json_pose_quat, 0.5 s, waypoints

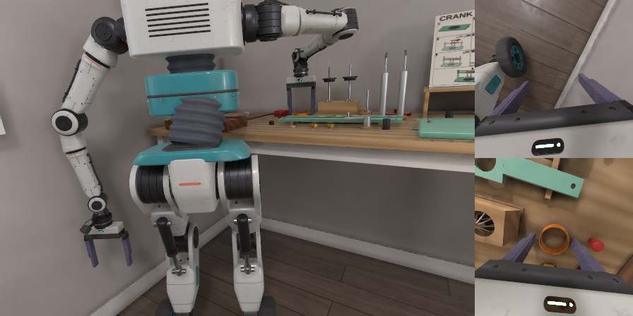R 475 -414 847, 0 0 -100, 39 92 0, 95. L 41 401 361, 0 0 -100, 0 100 0, 128. Base. Camera -818 -182 988, 96 7 -26, 5 -100 -7
{"right": {"position": [0.475, -0.414, 0.847], "rotation": [0.002, -0.201, -0.980, 0.002], "gripper": 0.095}, "left": {"position": [0.041, 0.401, 0.361], "rotation": [0.000, -0.001, 1.000, 0.000], "gripper": 0.128}, "base": [0.000, 0.000, 0.000]}

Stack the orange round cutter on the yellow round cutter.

{"right": {"rotation": [0.001, -0.201, -0.980, -0.002], "gripper": 0.071}}
